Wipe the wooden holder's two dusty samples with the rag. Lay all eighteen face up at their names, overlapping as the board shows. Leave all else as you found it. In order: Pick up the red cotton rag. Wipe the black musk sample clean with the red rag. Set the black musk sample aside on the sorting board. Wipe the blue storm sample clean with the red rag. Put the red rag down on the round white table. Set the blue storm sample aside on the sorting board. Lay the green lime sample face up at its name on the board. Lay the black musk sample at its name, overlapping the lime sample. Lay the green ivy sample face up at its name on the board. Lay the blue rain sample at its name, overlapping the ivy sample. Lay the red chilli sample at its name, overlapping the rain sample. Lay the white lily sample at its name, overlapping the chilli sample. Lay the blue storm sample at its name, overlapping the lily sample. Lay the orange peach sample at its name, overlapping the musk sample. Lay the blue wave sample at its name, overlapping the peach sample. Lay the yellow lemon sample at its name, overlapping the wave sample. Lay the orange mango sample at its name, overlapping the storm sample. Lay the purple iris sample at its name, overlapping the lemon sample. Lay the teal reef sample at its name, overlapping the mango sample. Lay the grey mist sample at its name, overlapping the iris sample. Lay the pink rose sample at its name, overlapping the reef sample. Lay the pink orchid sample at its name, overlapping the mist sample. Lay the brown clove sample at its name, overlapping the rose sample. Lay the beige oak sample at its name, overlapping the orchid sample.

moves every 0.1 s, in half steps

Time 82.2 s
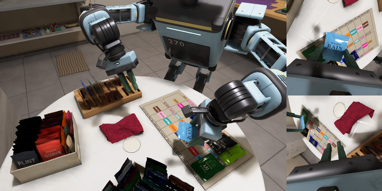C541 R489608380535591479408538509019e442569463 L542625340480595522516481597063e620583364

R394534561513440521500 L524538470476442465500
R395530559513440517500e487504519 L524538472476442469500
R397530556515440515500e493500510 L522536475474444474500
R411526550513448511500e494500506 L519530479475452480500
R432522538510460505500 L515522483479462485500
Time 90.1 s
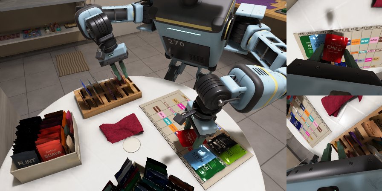C541 R478611404531595491405530488019e433572478 L542632342496600501475498597063e619581364

R413528584513448513500e479508549 L513530487475452478500
R415528581515450511500e483512543 L511524489479462483500
R428524569512456507500e486506539 L506512494485476491500
R445518551510466503500 L504506498494488496500
R466510534506478504500
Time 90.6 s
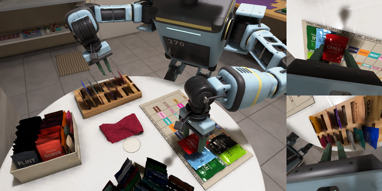C541 R459617422523597511415526455019e428574489 L544637340508599488452514587063e615581364

R483506517504488502500 L500502500500498500500
R494502506
hold
hold
hold
R500510502500498502500 L500510502
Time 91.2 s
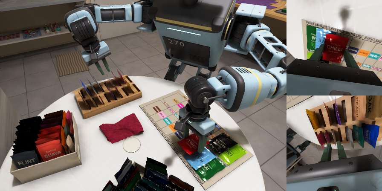C541 R458617423522597513416526452019e428574490 L544637340508599488452515586063e615581364

R500522504 L500522502
R504530504500498500500 L500526500
R506534504 L500524498
R506530506 L502518498
R506522504500500500487 L502510500500500500510
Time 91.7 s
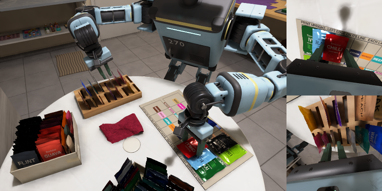C541 R459625424521597514417525451019e427578491 L544642340508599488452514586063e615584364

R504514502 L500504500500500500509
hold
hold
R498498500 L498500502
R498478498496500506500 L498486502502504502500e504488500
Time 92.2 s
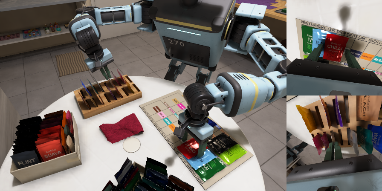C541 R459626425521597513416525451005e427579492 L544642340507599488452514587072e615584364

R498448498491500515500 L496468502506510504504e508480500
R498412498486500525500 L494448504515528511500
R500392494482500533500e504436502 L491442509525548518500
R511396481480508529500 L489438511530558524500
R528418466481518517500 L487440511528562530500
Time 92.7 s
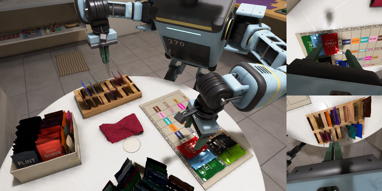C541 R461601422498600497412497453005e428566492 L542628342491599508488491599076e619580364

R554454441480532497500 L485442511526564536500
R581484419479544481500 L485440511523564541500
R591502410480550473500e526500434 L487440511519562543500
R595504408482550469500e526502436 L487440511515560547500
R594504406484550465500e530510438 L487438511513556551500
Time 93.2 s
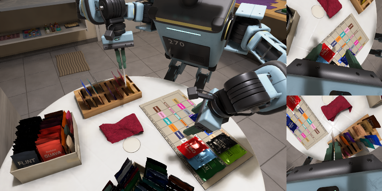C541 R484598399512597478401511494005e435563476 L538611345466586538551483584076e621582364

R594504406486550463500e532516438 L487440511509550552500
R594508406488550463500e534520438 L489452509507540544500e496504502
R592510406490548461500e538526440 L492462506504530534500
R594510406491546458500e541528443 L496476502501516520500
R592512406493546456500e546530441 L498492500500506508500
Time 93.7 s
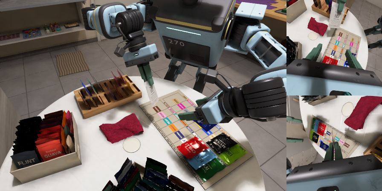C541 R507600377530587462415543531005e446569459 L536601347454571553575499566076e619583364

R591510408495544456500e551532443 L500498500500502504500
R587512414497540456500e551536449
R570506430498532462500e544530461 L500500500
R551506447498522472500e534524472
R528504468499512484500
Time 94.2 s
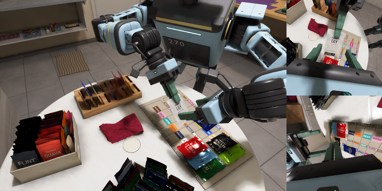C541 R529602356545572448451569553005e459576446 L536601347454570554576500565076e619583364

R511504485500506492500
hold
R500500500
R500500500
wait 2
L492516506502500500500
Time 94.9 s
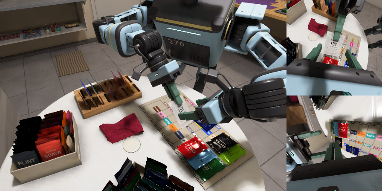C541 R530602355546571447453570554005e460577445 L536600347454570554576500565076e619583364

L485530513
L481532517502500502500
L483524517
L489516513
L494508506
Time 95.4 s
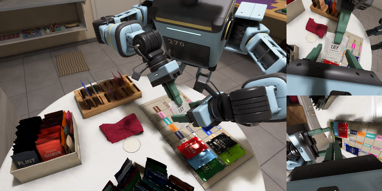C541 R530602355546571447453570554005e460577445 L532607351453569555576500565076e619588364

L498504504
hold
hold
L500500500500502500484
hold
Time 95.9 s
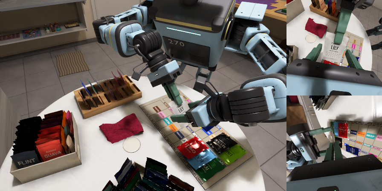C541 R530602355546571447453570554005e460577445 L532608351453569555576500565076e619588364

hold
hold
hold
hold
hold
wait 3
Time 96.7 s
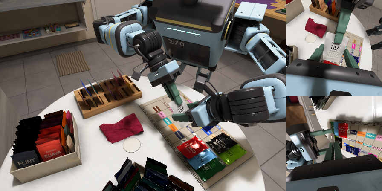C541 R530602355546571447453570554005e460577445 L532608351453569555576500565063e618588364

R500500500498500500514
hold
hold
hold
R494492506 L502504498
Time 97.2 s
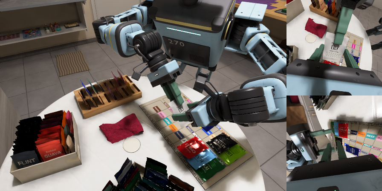C541 R530602355546571447453571553019e459577445 L532608351453569555576500565063e618588364

R487480515 L506508494
R466478528500494506500 L509518491500492492500
R434486542503480518500 L509528491499482478500
R411502550504466528500e458486537 L510536493496472464500
R395522553504456534500e458492541 L510540497491462454500
